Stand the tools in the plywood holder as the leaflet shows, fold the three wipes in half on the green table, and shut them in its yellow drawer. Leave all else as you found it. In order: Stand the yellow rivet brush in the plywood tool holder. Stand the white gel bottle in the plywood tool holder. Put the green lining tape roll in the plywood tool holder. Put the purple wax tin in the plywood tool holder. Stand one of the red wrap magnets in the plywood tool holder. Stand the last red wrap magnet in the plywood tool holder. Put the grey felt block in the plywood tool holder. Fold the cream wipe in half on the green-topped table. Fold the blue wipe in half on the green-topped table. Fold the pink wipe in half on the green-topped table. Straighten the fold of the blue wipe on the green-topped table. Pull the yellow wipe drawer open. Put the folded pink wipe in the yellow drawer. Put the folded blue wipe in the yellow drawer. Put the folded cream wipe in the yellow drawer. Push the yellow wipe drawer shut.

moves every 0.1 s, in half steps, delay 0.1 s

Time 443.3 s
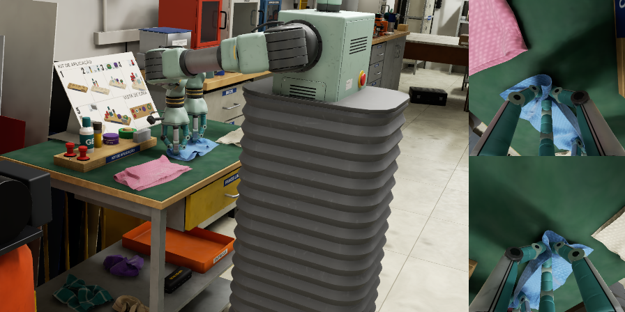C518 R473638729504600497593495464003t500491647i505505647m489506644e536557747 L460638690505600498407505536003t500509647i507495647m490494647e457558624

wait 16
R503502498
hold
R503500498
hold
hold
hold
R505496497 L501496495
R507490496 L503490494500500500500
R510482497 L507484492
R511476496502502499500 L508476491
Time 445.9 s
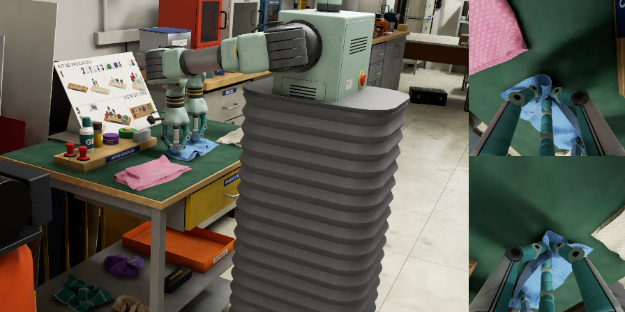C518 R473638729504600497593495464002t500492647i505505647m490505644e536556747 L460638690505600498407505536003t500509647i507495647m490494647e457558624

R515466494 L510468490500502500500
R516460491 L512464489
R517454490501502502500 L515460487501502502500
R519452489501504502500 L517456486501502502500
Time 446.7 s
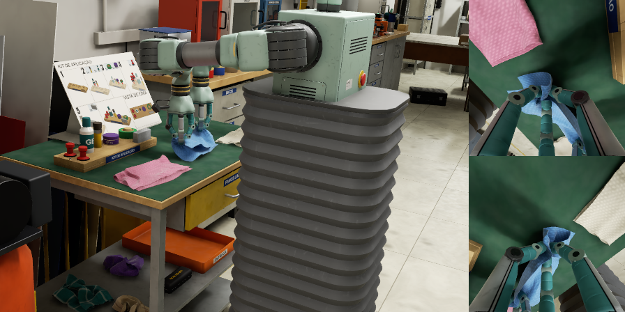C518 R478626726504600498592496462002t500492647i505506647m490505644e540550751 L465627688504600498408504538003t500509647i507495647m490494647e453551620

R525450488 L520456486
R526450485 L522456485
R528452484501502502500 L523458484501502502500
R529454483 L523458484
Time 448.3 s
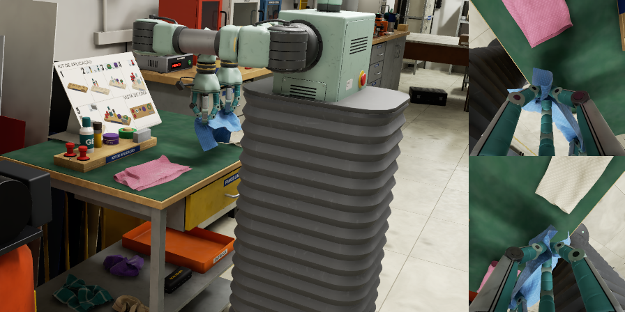C518 R501607714501600499590498456002t500492647i505506647m490505644e555540759 L484607677502600500410501544003t500509647i506495647m490494647e450539616

R550498474500504500500 L542498473500504500500
R550496474 L542498473
R550498474 L542498473
R548496475503502501500 L542498473501502502500
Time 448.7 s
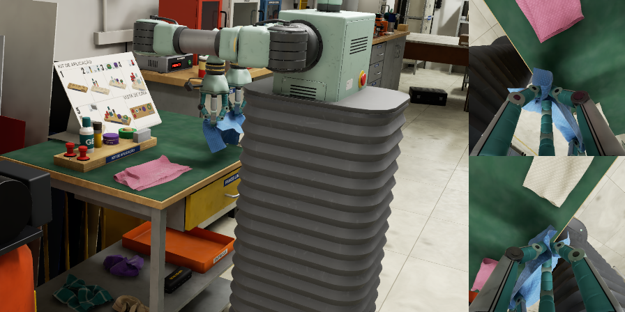C518 R509607710501600499589499455002t500492647i505506647m490505644e558541760 L491607673501600500411501545003t500509647i506495647m490494647e450539617

R546496476503504501500 L542498476
R543496475 L540498477
R538498478 L534500478500502500500
R533498481500502500500 L528498481
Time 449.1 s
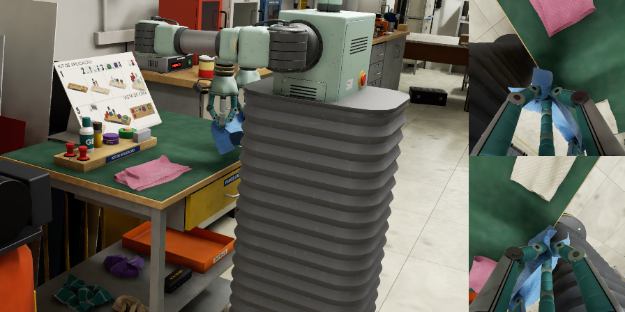C518 R517607707501600500588500453002t500492647i505506647m490505644e560542760 L497607670500600500411500546003t500509647i506495647m490494647e451540618

R526498485 L522498485500502500500
R519496489 L516498488
R512496493
hold
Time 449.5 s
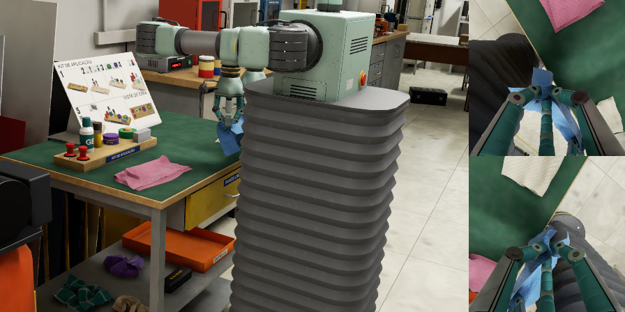C518 R521607704500600500588500453002t500492647i505506647m490505644e561543760 L501607668500600500412500547003t500509647i506495647m490494647e451540619

hold
R503498498 L501498495
hold
hold
L501498497
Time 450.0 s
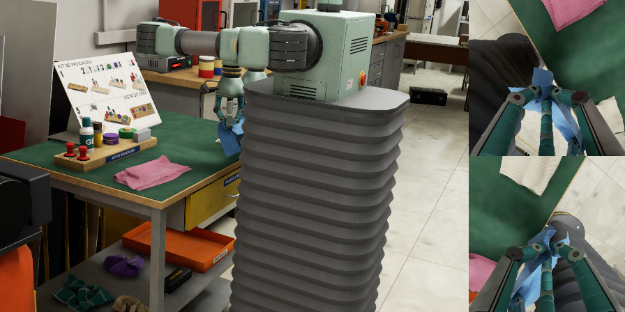C518 R522607704500600500588500453002t500492647i505506647m490505644e561543761 L502607667500600500412500547003t500509647i506495647m490494647e451541619

hold
hold
hold
hold
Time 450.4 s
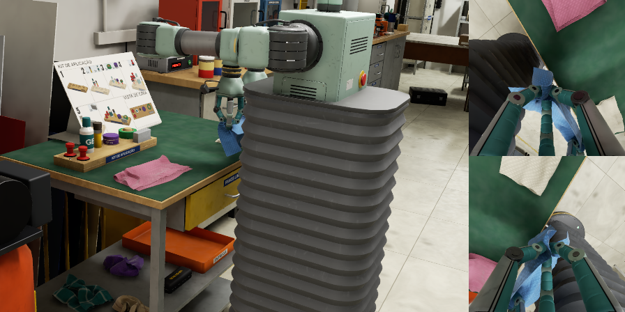C518 R522607704500600500588500453002t500492647i505506647m490505644e561543761 L502607667500600500412500547003t500509647i506495647m490494647e451541619

R498498501 L499500498
R496502500 L496504500
R490506503 L492508502
R489510504 L487512505
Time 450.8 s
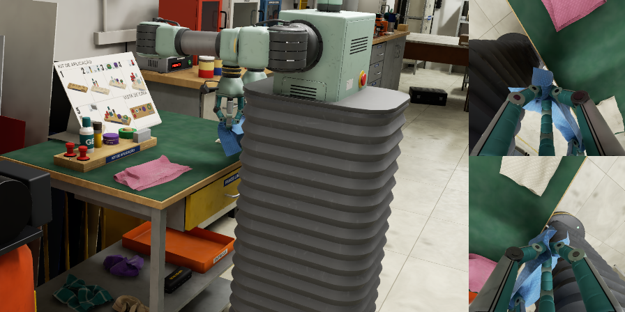C518 R521608704501600500588500453002t500492647i505506647m490505644e561543760 L502607668500600500412500547003t500509647i506495647m490494647e451541619

R483512507 L483514507
R482516508 L480518509
R477518509 L478522510
R475522510 L476524511
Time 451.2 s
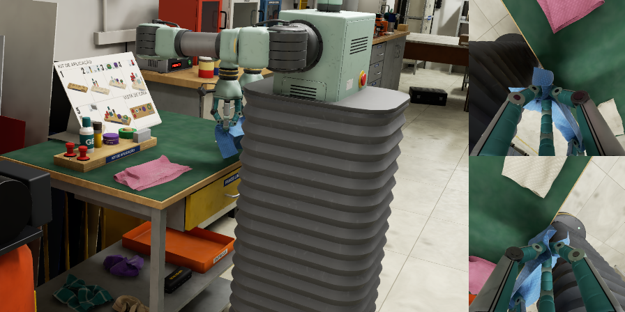C518 R519610705501600500588499453002t500492647i505506647m490505644e561544760 L499609669500600500412500547003t500509647i506495647m490494647e451542619

R475524510 L476526511
R476524511 L475526512
R476524511 L476526511
R476526511 L476526511
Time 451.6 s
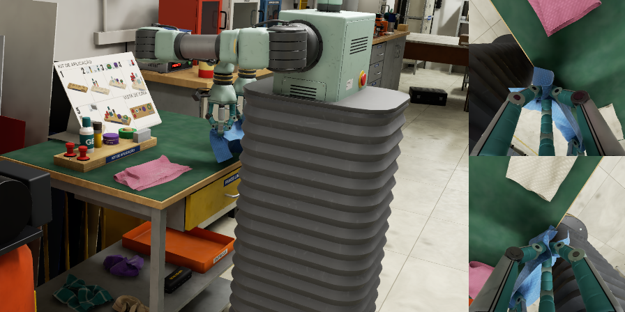C518 R515614707501600500588499453002t500492647i505506647m490505644e559546760 L496614671501600500412501547003t500509647i506495647m490494647e451544618

R476526511 L476526511
R476526511 L476526511500502500500
R476524511 L475526510
R478526510 L475526510
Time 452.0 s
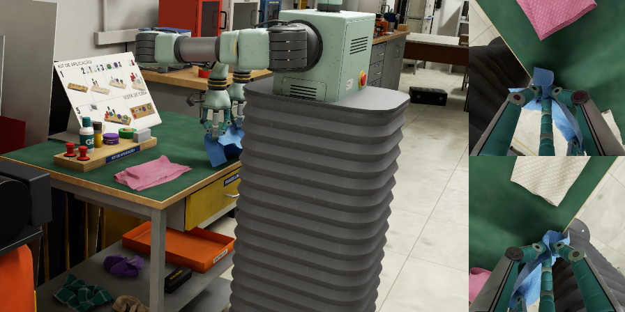C518 R511619710501600500588499453002t500492647i505506647m490505644e558549759 L491619674501600500412501547003t500509647i506495647m490494647e451547618

R477526509 L475526510501500502500
R476526511 L476526511
R476524511 L478526510
R476524511 L478526510
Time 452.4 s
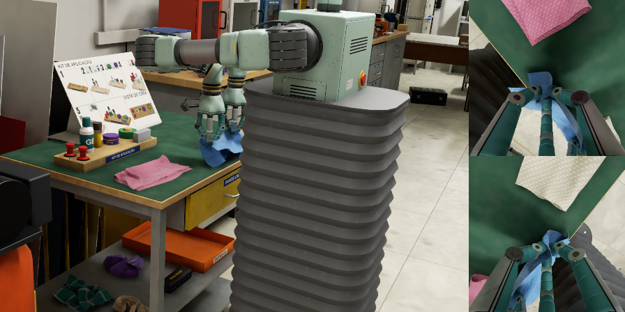C518 R507623712501600500588499453002t500492647i505506647m490505644e557551758 L487623676500600500412500548003t500509647i506495647m490494647e451549617

R476526511 L476526511
R476526511 L475526510
R476524511 L475524510
R476522511 L476524511
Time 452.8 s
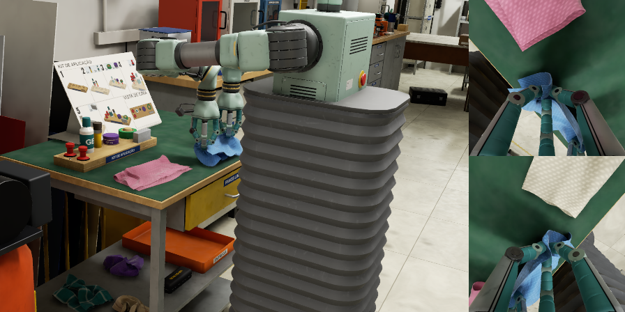C518 R502629714501600500588499453002t500492647i505506647m490505644e554554757 L483629678500600500412500548003t500509647i506495647m490494647e452553617

R475522512 L475522512
R473520513501502502500 L475520512
R473518513 L472518512
R475514512 L474516511
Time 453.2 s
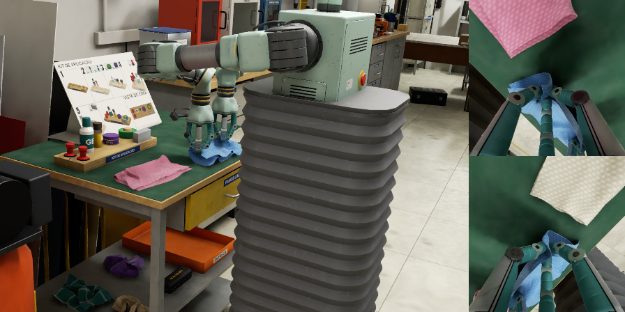C518 R498633716501600500588499452002t500492647i505506647m490505644e553556756 L479633680500600500412500548003t500509647i506495647m490494647e453554618

R478512510 L477512509
R482510508 L482510508
R487506505 L485506506
R490504503 L489504504
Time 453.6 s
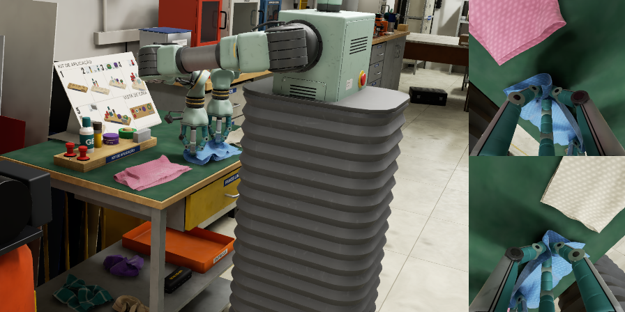C518 R494635719500600500588500452002t500492647i505506647m490505644e550557755 L474636683500600500412500548003t500509647i506495647m490494647e453556619

L494502501
hold
L501498497498500501500
hold
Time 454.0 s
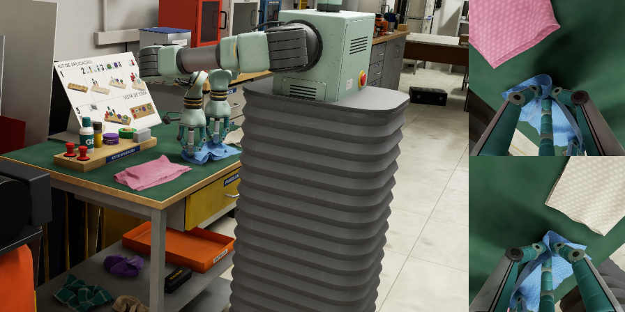C518 R493636719500600500588500452002t500492647i505506647m490505644e550557754 L473636684500600500412500548003t500509647i506495647m490494647e454556619

hold
hold
R501500497 L501500497
R501504497 L501504497
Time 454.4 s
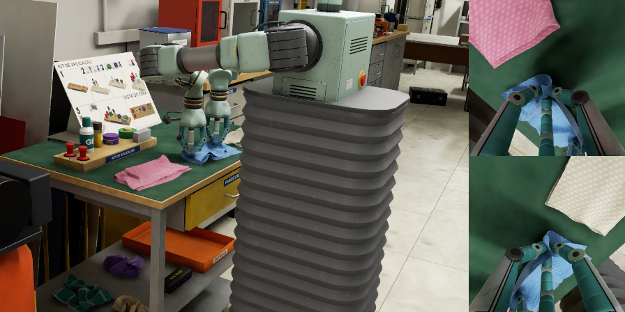C518 R492636719500600500588500452002t500492647i505506647m490505644e550558754 L473636684500600499412500548003t500509647i506495647m490494647e454556619

R501508497 L501508497
R501510497 L501510497
R501510497 L501508497
R502506499 L501506497
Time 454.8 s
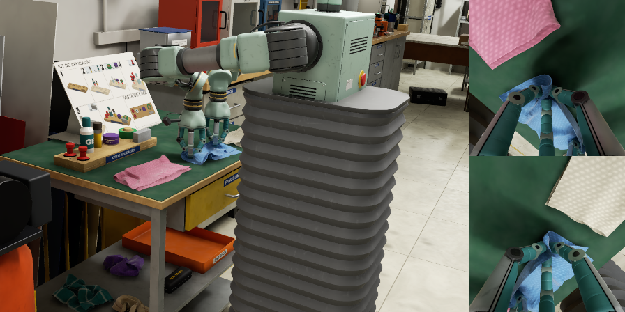C518 R492637719500600500588500452002t500492647i505506647m490505644e550558754 L473638684500600499412500548003t500509647i507495647m490494647e454557620

R503502498
R503500498
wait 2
Rt500516490i480486484m516492490 Lt500484490i479513484m520512486
Rt500500496i497496493m502499497 Lt500500496i496504493m505504494
Rt500480500i518507499m486509502 Lt500519500i516492499m487493500
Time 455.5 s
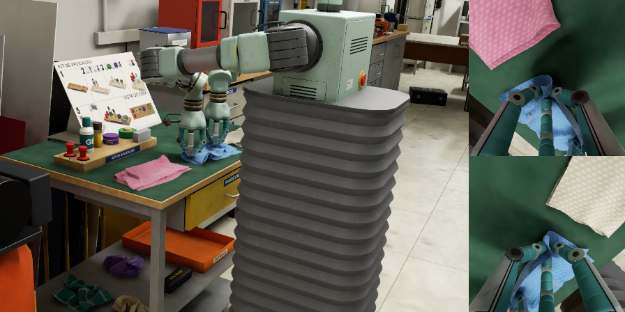C518 R492638719500600500588500452002t500492647i505506647m490505644e550559754 L473638684500600499412500548003t500509647i507495647m490494646e454557620

Rt500479500i525512500m480512503 Lt500525500i524487500m480489500
Rt500475501i526514501m479514503 Lt500526501i526485502m477486502
Rt500487500i515508501m488507501 Lt500513500i515491501m483490501
Rt500494500i505503500 Lt500504500i509495500m488493501
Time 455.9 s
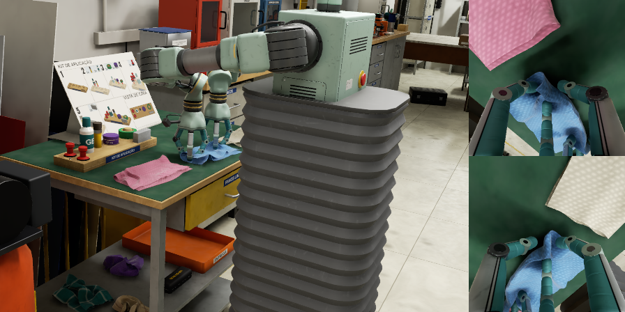C518 R492638719500600500588500452043t500471646i525514646m474515646e550559754 L473639684500600499412500548042t500532646i524486646m476486645e454558620

Rm497502500 Lt500499500i504498500m492495501
Rm499500500 Li501499500
R501498497 L501500497i499501500m496498501
R501500497m501500500 Lt500499500i498501500
R501502497 Lm498499501
R502502499 L502502496m498499502
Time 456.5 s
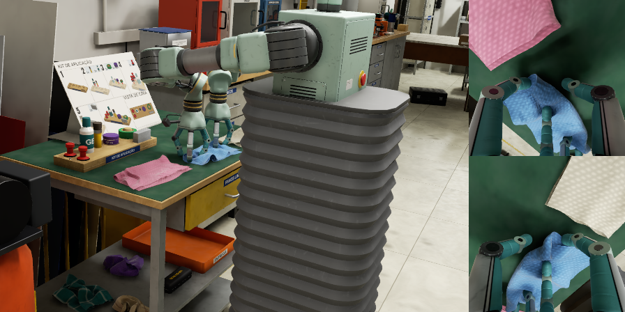C518 R492638719500600500588500452055t500464646i531517646m469518646e550559754 L473638683500600499412500548057t500535646i531482646m467481646e454558619

R503502498m501499501 Lm499500502
R505502497 L502500496
R507502496
R507502496 L501502495m499499501
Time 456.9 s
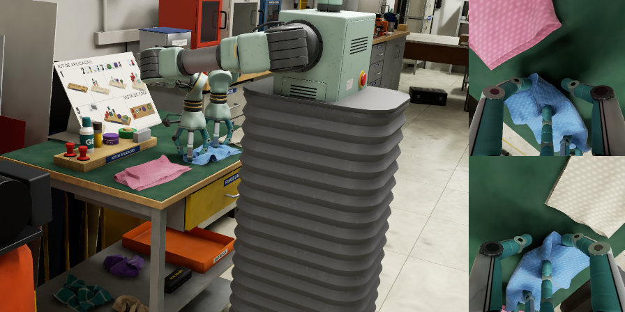C518 R493638719500600500588500452054t500464646i531517646m470516646e550559754 L473638683500600500412500548055t500535646i531482646m468482647e454558619

R509500495m500501501 L501502495m500499501
R512500493 L503500494
R514502492 L503500494
R516502491m500503501 L504500491m501499501
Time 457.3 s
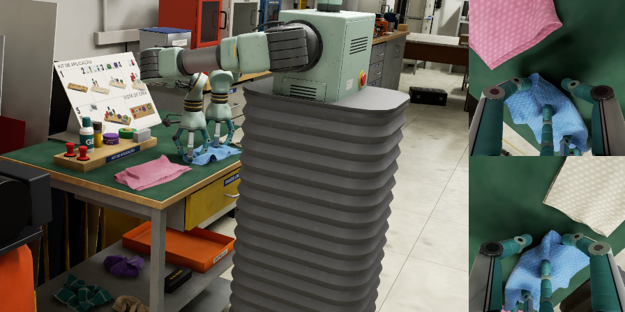C518 R494638718500600500588500452053t500464646i530517646m470515646e551559754 L473638683500600500412500548055t500535646i531482646m468483647e454558619

R514502492m499504501
R514500492m499506501 L504502491
R512500493 Lm502497500
R510502494m498507501 L502502492
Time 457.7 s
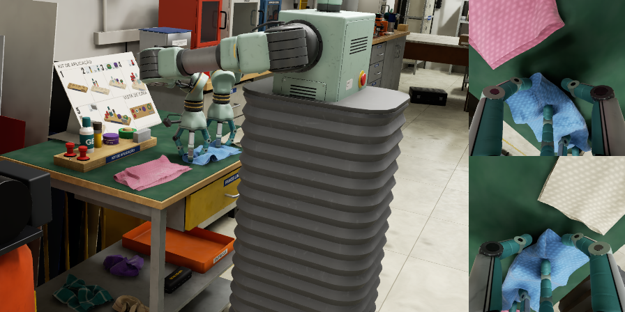C518 R495638718500600500588500452053t500464646i530517646m471516646e552559755 L474638683500600500412500548055t500535646i531482646m468484647e454558619

R509502495 Lm503496500
hold
R506502494 L501500495
Rm497506501
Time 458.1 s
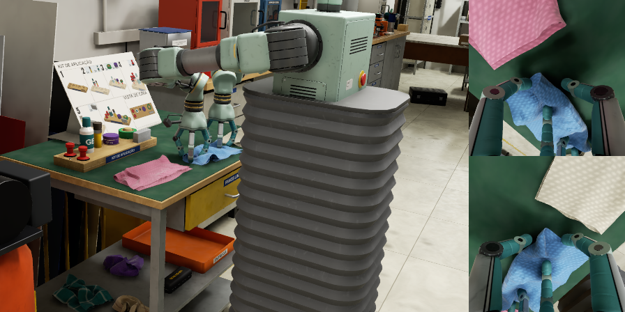C518 R496638717500600500588500452053t500464646i530517646m471516646e552559755 L474638682500600500412500547054t500535646i531482646m469483647e454558618

Rm497506502 Lm503496500
hold
hold
Rm496507502
Lm501499500
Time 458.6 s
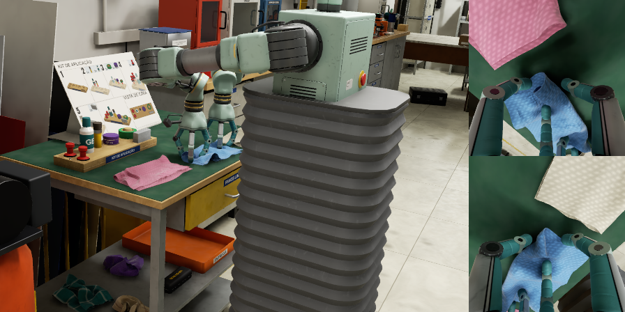C518 R496638717500600500588500452053t500464646i530517646m471517646e552559755 L474638682500600499412500547054t500535646i531482646m470481647e454558618

hold
R504500495m495507502 L502498496
R504496495 L502496496
R504492495 L502492496
R502488496 L501488497m501500500
R502482496m497503500 L501482497m500501500
R501476497m499499499 L501478497m499502500
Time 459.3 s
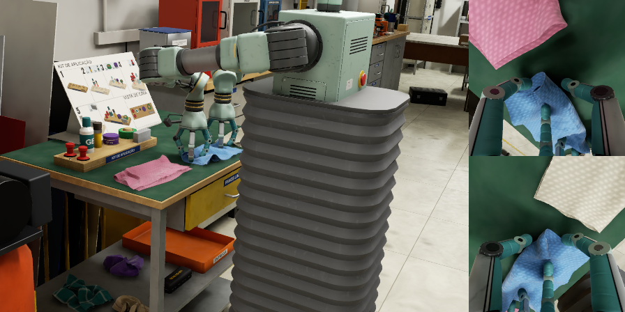C518 R496638717500600500588500452057t500464646i530517646m467522648e552559755 L474638682500600499412500548054t500535646i531482646m471481647e454557619

R502472499m502495498 L501476497
R502468499m503495499 L498476497
R502468499 L498474497
R504468500498502501500m502498500 L497474495
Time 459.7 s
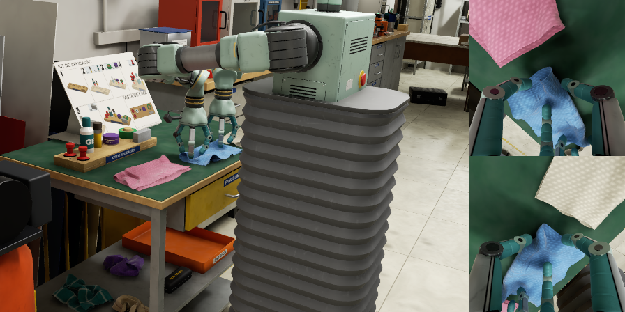C518 R496633717500600500588500452056t500464646i530517646m468519647e552556756 L474634682500600499412500548054t500535646i531482646m470483647e453554618

R505470501494512506500 L496476493
R509470504488524511500 L493476492
R513472506486532515500 L493476492
R517474509484536516500 L491478492
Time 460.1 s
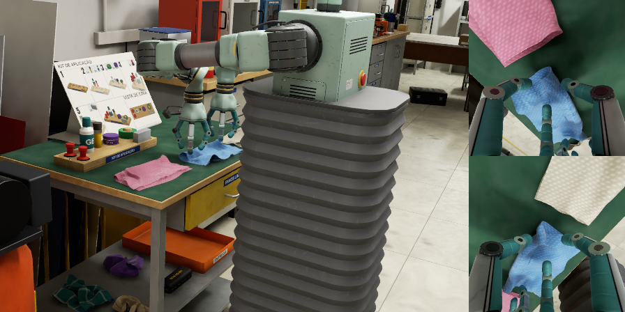C518 R497629718496600496584501445054t500464646i530517646m470518647e558555758 L473630681500600499412500548054t500535646i531482646m470483647e452552617

R518476511482536517500 L490480490
R519478512482536517500 L486482487
R521482513482536517500 L486482487
R524484514482536517500 L485484486
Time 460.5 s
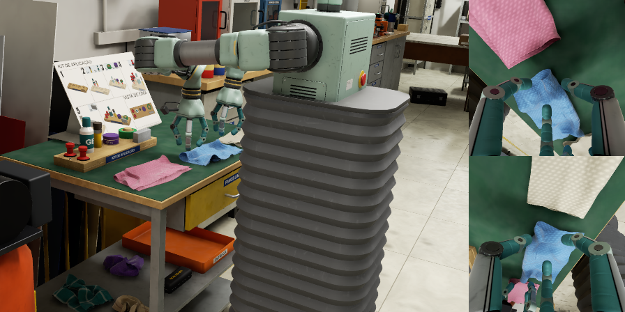C518 R500625720485598488570502429054t500464646i530517646m470518647e571556760 L471627680500600499412500548054t500535646i531482646m470483647e450550615

R524486514482536517500 L485486486
R524488514482534517500 L484486484
R524488514482534517500 L485488486
R525488516482536517500 L484488484
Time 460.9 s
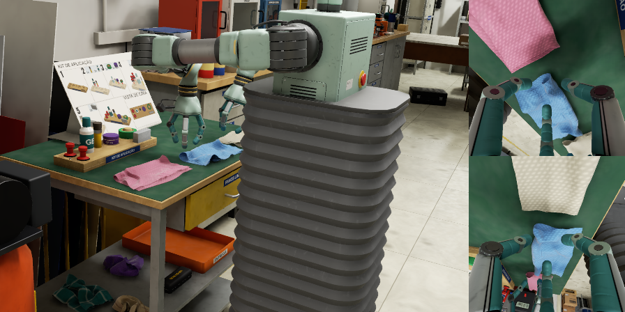C518 R503623722474595483556501417054t500464646i530517646m470518647e581557761 L469625678500600499412500548054t500535646i531482646m470483647e449548613

R524488514482536517500 L482490485502500499500
R524490514482536517500 L482488485
R524490514484536516500 L483488487
R524490514484536516500 L485488486
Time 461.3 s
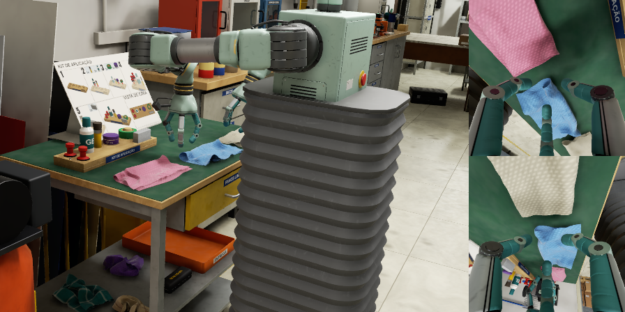C518 R506622725461590480538496408054t500464646i530517646m470518647e594556761 L466624676500600500412500548054t500535646i531482646m470483647e448547610

R524488514482536517500 L482488485
R526488513482534517500 L484488484
R524490514482534517500 L485490486
R523490512484532516500 L485490486
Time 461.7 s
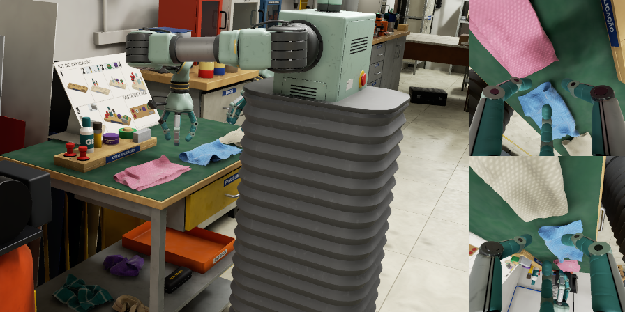C518 R510620728449584481519489402054t500464646i530517646m470518647e605554759 L463622674500600500412500548054t500535646i531482646m470483647e447546608

R519492510486528512500 L486492487
R517492509488524511500 L487492489
R512492505491518508500 L491494492
R511494503492514507500 L494494494
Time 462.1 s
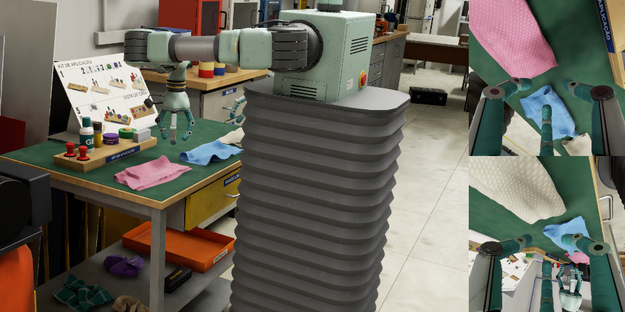C518 R513619730439578484503482402054t500464646i530517646m470518647e613550758 L460621673500600500412500548054t500535646i531482646m470483647e446545606

L497494495
hold
hold
hold
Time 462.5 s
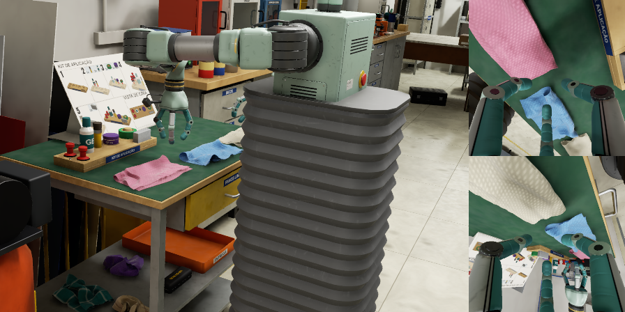C518 R514618731436575485498478402054t500464646i530517646m470518647e615549757 L459621672500600500412500548054t500535646i531482646m470483647e446544605

hold
B495505500
B487513500
B477523500
B468532500
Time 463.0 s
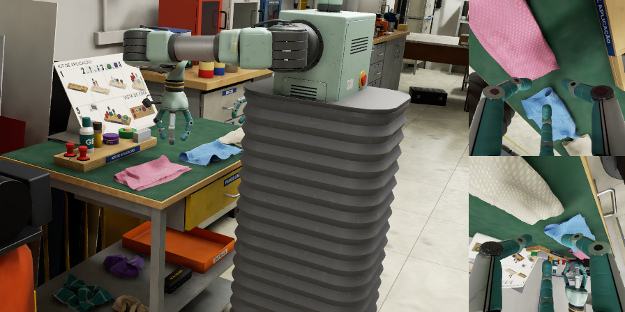C518 R515619728436575484498478403054t500464646i530517646m470518647e617549751 L460621669500600499412501548054t500535646i531482646m470483647e447544598

B460539500
B456543501
B455544501
B457543500
